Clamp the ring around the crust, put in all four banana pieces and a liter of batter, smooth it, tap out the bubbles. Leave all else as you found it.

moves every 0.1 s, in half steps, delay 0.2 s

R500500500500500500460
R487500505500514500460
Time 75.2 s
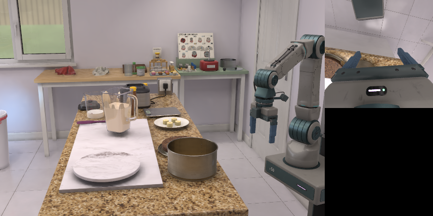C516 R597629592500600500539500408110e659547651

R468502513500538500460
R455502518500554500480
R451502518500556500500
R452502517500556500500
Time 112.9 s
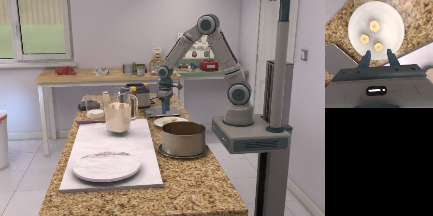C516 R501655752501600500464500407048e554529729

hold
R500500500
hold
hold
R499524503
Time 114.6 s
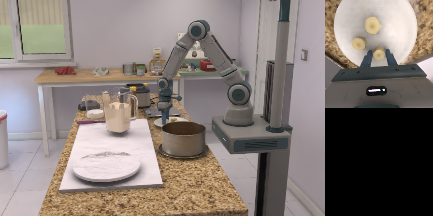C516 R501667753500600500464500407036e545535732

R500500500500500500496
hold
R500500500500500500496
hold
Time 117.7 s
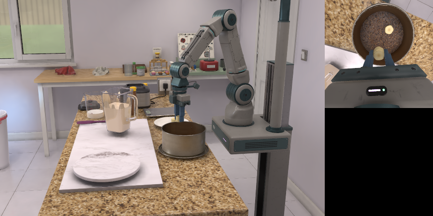C516 R520635652500600500559500419029e567524700

R503586494
R501578502
R500562500
R498546501
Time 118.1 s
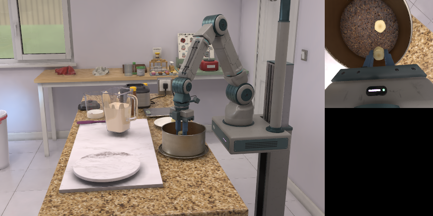C516 R521654645500600500568500426029e556530692

R501524502
R501508502
hold
hold
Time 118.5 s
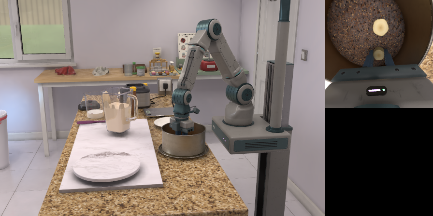C516 R521660645500600500568500426029e553533689

hold
R500500500500500500516
hold
hold
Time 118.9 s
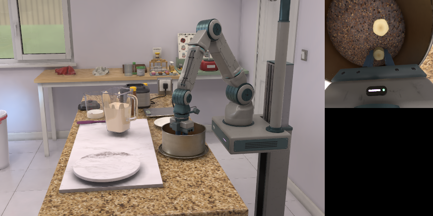C516 R521660645500600500568500426033e553533690

hold
R501492502
R500452500
R500410500
R500390504
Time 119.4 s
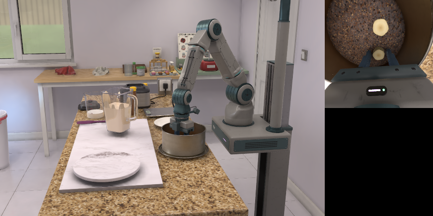C516 R521659645500600500567500426045e555531691

R493394513500504500500
R475428546502516499500
R456468581502526499500
R444498606499532498500
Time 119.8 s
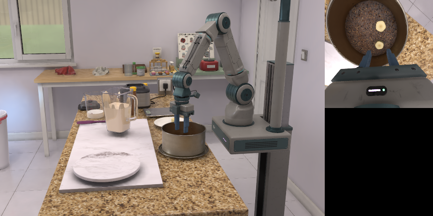C516 R519635649499600500564500423045e567524700

R444510610499534498503
R452514616500536500500
R459516616501538502500
R465516619501538502500
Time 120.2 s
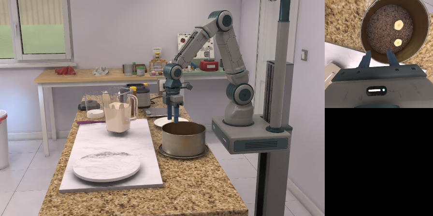C516 R508636669500600499546499411048e567523707

R473518622502536499500
R482518622502536499500
R489516622500538500500
R499516624501538502500
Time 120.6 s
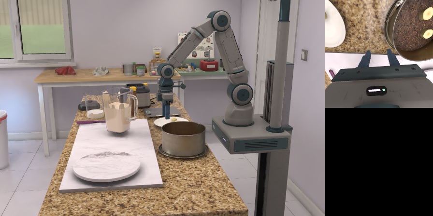C516 R501640695500600500519500402048e565523713

R506516624501538502500
R514516622502538499500
R521516621502536499500
R531516620500536500500
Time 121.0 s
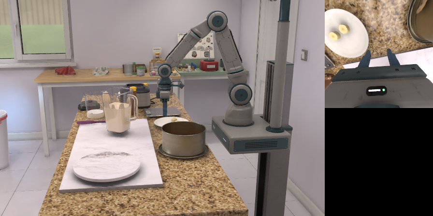C516 R502644725500600500487500401048e564524719

R538516619500536500500
R541518617500534500500
R540524606502532499500
R527538570502520499500
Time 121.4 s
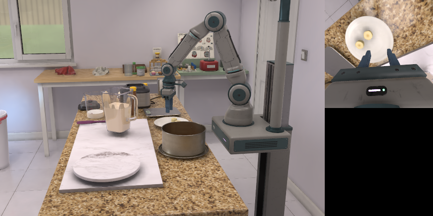C516 R508647748500600499464499407048e564524727

R511550528503508501500e469518531
R501536506
R500512500500500500500
hold
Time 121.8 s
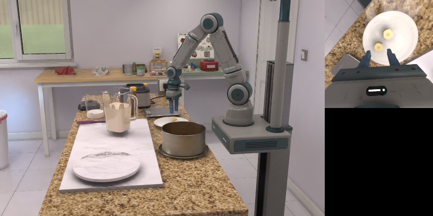C516 R513655761500600500453500412048e559527733

hold
hold
R500524500
R503546501
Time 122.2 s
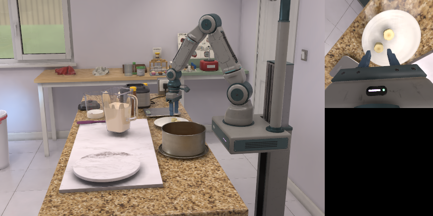C516 R512656761500600500453500412048e559527733

R501554502
R500546500
R500526500
R500508500
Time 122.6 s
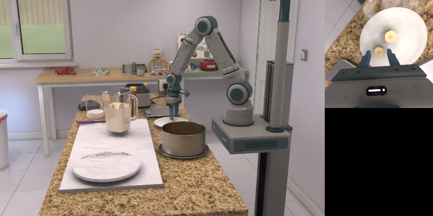C516 R513665761500600500453500412048e551532737

hold
R500500500500500500496
hold
R499502498500500500496
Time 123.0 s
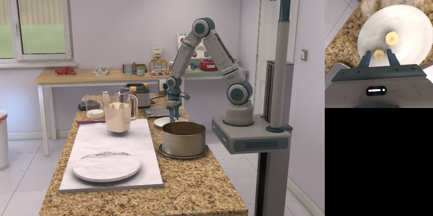C516 R513667761500600500453500412047e551532737

hold
R500500500500500500496
hold
R500500500498500501496
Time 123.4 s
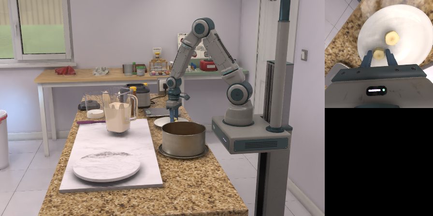C516 R513667761500600500453500412036e550533737

hold
R500500500500500500496
hold
R500500500500500500496
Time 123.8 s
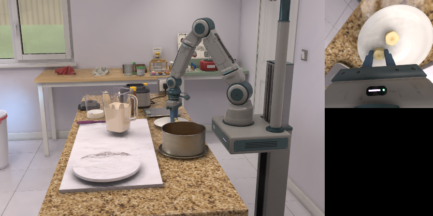C516 R513667761500600500453500412031e551533738

R500500500500500500505
hold
hold
R499458498500500500505
R499416494500496500500
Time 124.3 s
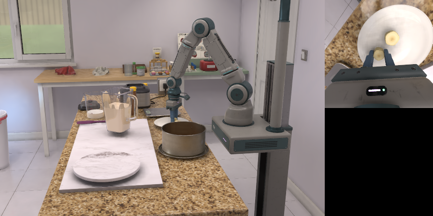C516 R513667761500600500453500412030e551533737

R500394475500488500500
R500394454500478500500
R497400433500470500500
R499410414499464498500
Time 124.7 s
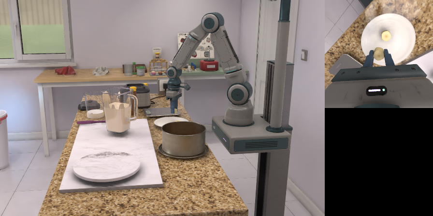C516 R512647756499600500461500408029e566524728

R498434396499464498500
R496460381500466500500
R496482372500468500500
R497494369499470498500
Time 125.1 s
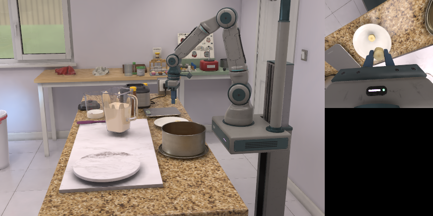C516 R512632734500600501486501401029e580519719

R497502369497472499500
R497502369497472499500
R497502369498472501500
R497502369498472501500
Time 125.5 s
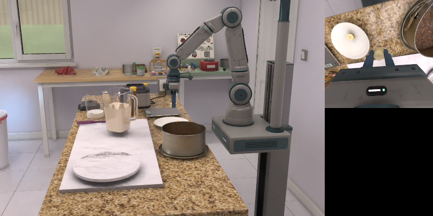C516 R512631706500600501508501400029e581519715

R497502369499470498500
R497506369499466498500
R496518372498458501500
R497536383498452501500
